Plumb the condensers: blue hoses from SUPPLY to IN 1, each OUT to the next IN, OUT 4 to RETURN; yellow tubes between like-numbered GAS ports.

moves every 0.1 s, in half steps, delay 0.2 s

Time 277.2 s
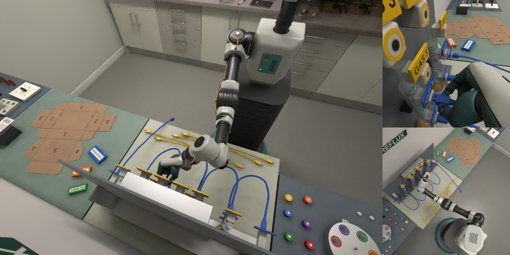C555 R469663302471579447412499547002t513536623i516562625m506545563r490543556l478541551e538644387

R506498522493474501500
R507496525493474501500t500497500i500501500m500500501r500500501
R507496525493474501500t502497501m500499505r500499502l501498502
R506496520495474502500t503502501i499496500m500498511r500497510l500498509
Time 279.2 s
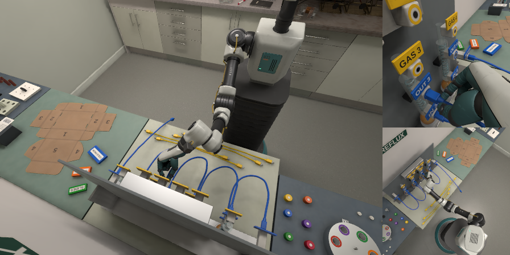C555 R470662306487575435402500519000t514538624i516557625m506544568r490540560l479540554e537661395

R502500475t501516494i501483493m500500497
Ri500483493r500501498l500501499
Rm500501498l500501499
Rr499501499
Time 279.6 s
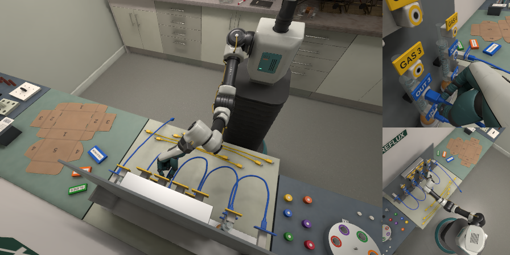C555 R470662306487575435402499520000t514537624i516557625m506544564r490541557l478541552e537661395

R503500477
R504498491498498499500t502510497i502489496m500500502r500500501l500499501
R505496504500500500500t501498499i500501499m500499505r500499506l500499503
R505490509t501489501i499510500m500497508l501497506
R507480514t500488501i499511500m500499508r500499504l501498507
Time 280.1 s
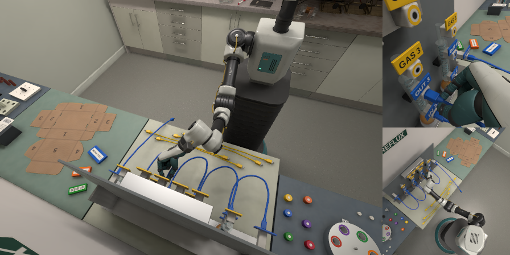C555 R470662307487575435402500520000t515537624i516557625m506545564r490542557l478541551e537661395

R507460525499496502500i499510500r500500502
R504450537501490503500i499503500m500501503r500500502
R492474549507472505500t500499500m500500502r500500502
R481508557510456507500r500500502
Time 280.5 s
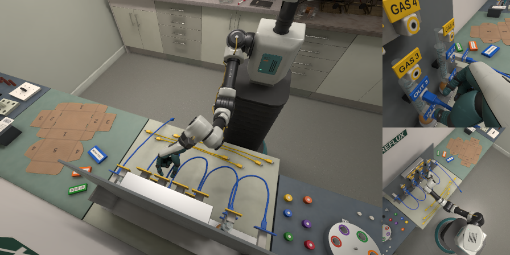C555 R471657310487575435402499518015t515526624i515569625m506544573r490541563l479539559e538663396

R479528563512446512500r500500502
R482528560511444514500
R489528559512442516500r500499501
R495526557512442518500
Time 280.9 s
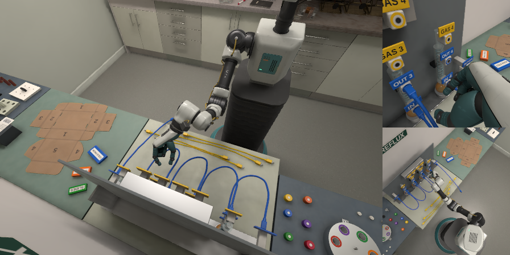C555 R467660323503580439401492485015t515526624i515568625m507543574r490541565l479539559e530671406

R499526556512444518500
R503528558512444516500
R506530560512444516500
R508530560513446515500
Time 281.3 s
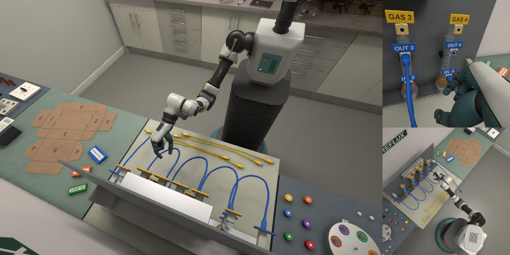C555 R466667335515586451418483445015t515526624i515568625m507543574r490540566l479539559e516679423

R509526554513452510500
R508520545512462507500
R507512529508474506500
R505506518505486502500
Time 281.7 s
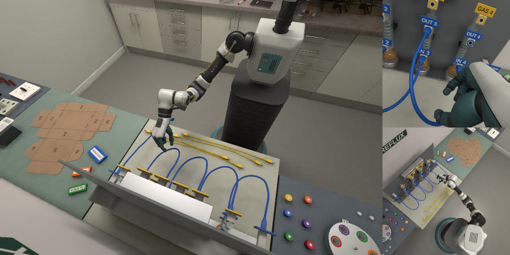C555 R468674348522592467446483418015t515526624i515568625m507543574r490540566l479539559e503678442

R503502508502494501500
R503498503
hold
hold
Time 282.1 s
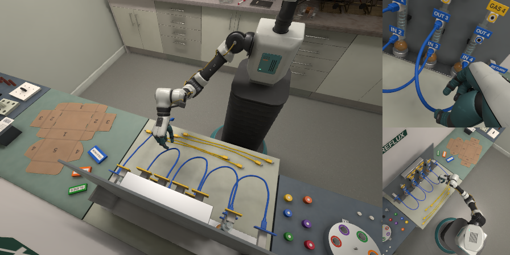C555 R468676351522593472455485412015t515526624i515568625m507543574r490540566l479539559e499676448

hold
B500493500
B499482500
B498471500
B498463500
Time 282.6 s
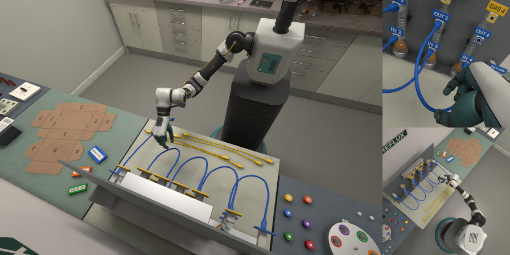C555 R468675352522593472455485412015t515526624i515568625m507543574r490540566l479539559e498676448

B498460500
B498463500
B498470500
B499480500
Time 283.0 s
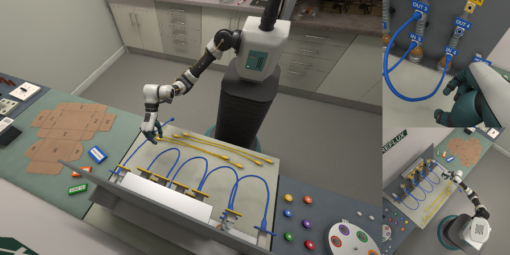C555 R451676359523593472455485412015t515526624i515568625m507543574r490540566l479539559e485676455

hold
hold
hold
hold
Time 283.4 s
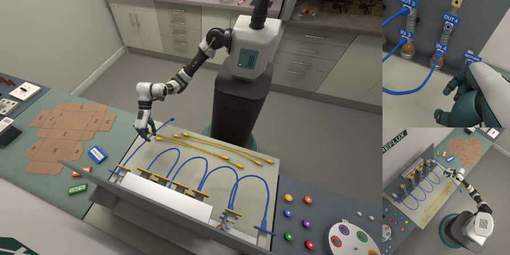C555 R446676362523593472455485412015t515526624i515568625m507543574r490540566l479539559e477677458

hold
hold
hold
hold
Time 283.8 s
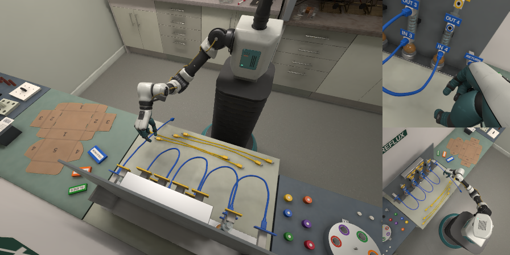C555 R446675362522593472455485412015t515526624i515568625m507543574r490540566l479539559e477676458

hold
hold
R506502511501492503500
R508510521503482503500
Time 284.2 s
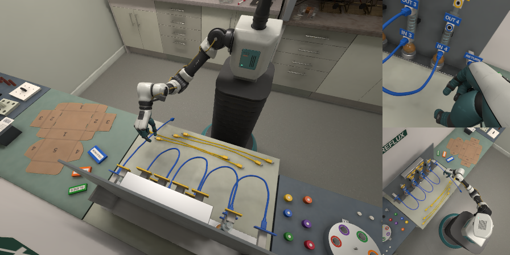C555 R446675362522593472455485412015t515526624i515568625m507543574r490540566l479539559e477676458

R512520536506470507500
R518526547507458510500
R522532560509448510500
R523534571509444509500
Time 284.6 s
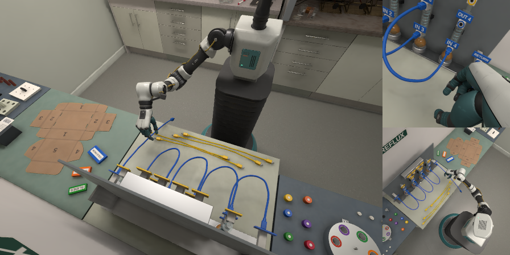C555 R448679367523595479470486405015t515526624i515568625m507543574r490540566l479539559e474675464

R523534578509442509500
R522532580508442508500
R520532583508442506500
R519532585507440505500
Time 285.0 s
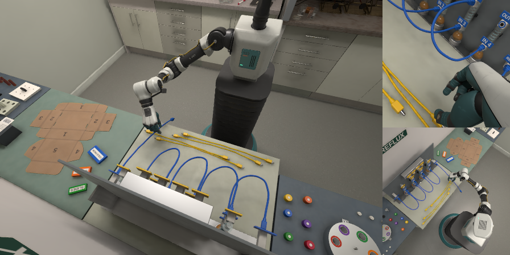C555 R452688383521598495512492401015t515526624i515568625m507543574r490540566l479539559e467667479

R519532585505440504500
R519532585505440504500
R518534582503442503500
R517534580501444503500
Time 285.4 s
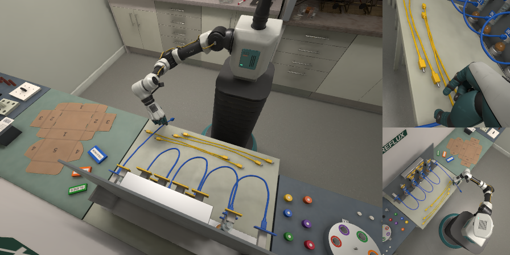C555 R456695402516598507553497415015t515526624i515568625m507543574r490540566l479539559e462657490

R514528567501450503500
R512522553502460501500
R509514534502474501500
R506506520502486501500
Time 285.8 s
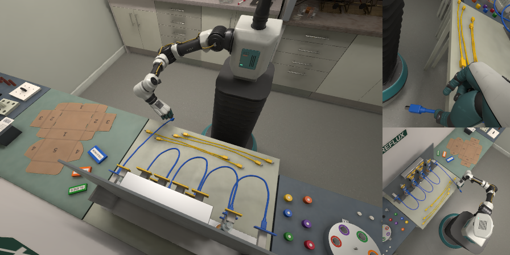C555 R459702417510599513581499442015t515526624i515568625m507543574r490540566l479539559e461651496

R503500508502494501500
hold
R502498501500500500500
hold
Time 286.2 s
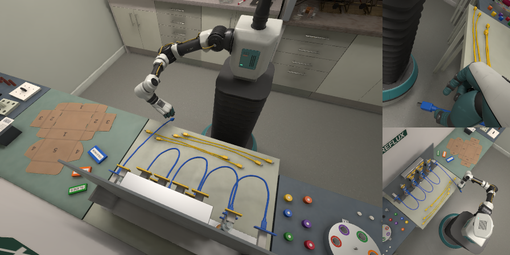C555 R459704421508599515587500450015t515526624i515568625m507543574r490540566l479539559e461651497

hold
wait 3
R501498498
hold
hold
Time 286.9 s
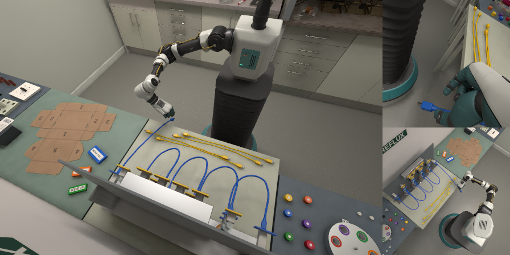C555 R459704421509599515587500450015t515526624i515568625m507543574r490540566l479539559e461651497

hold
R506512507495496498500
R509530515490494493500
R510546522488494493500
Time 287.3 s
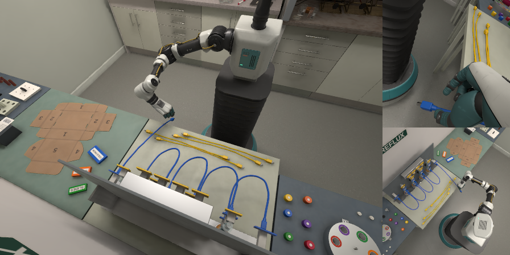C555 R459705421509599514587499450015t515526624i515568625m507543574r490540566l479539559e461651497

R511550520490494493500
R509544509
R504532495496498498500
R500520489
